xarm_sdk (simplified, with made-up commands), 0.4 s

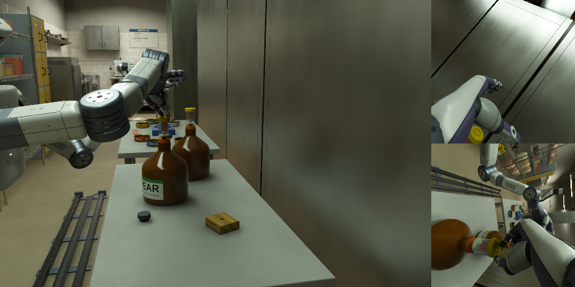R 567 125 314, 48 28 -83, -50 87 0, 12, tips 15 26 124, 16 61 125, 6 44 74, -10 40 66, -21 39 60. L 643 368 420, 83 -56 0, -52 -77 -36, 96, tips 15 12 123, 21 -106 124, 4 -106 125, -13 -107 122, -28 -104 102. Camera 462 -1131 479, 22 95 -21, 97 -22 0
right.set_servo_cartesian([566.6, 125.2, 314.0, 179.7, 34.1, -150.3])
right.set_gripper_position(104)
right.move_thumb(14.9, 25.6, 124.0)
right.move_index(15.5, 60.8, 125.3)
right.move_middle(6.3, 43.8, 74.2)
right.move_ring(-10.2, 40.2, 66.1)
right.move_little(-21.4, 38.6, 59.7)
left.set_servo_cartesian([643.2, 367.6, 420.4, -90.3, -68.8, -123.6])
left.set_gripper_position(850)
left.move_thumb(15.0, 12.0, 123.1)
left.move_index(21.1, -105.6, 124.2)
left.move_middle(4.0, -106.2, 125.3)
left.move_ring(-12.6, -106.9, 121.5)
left.move_little(-28.1, -104.4, 102.2)

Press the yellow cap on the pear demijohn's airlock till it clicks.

right.set_servo_cartesian([568.0, 125.4, 305.5, 179.7, 34.1, -150.2])
right.set_gripper_position(89)
right.move_thumb(15.3, 24.3, 124.0)
right.move_index(15.8, 54.1, 125.5)
right.move_middle(6.2, 43.9, 74.4)
right.move_little(-21.0, 38.6, 59.9)
left.set_servo_cartesian([642.9, 367.4, 420.2, -90.3, -68.8, -123.6])
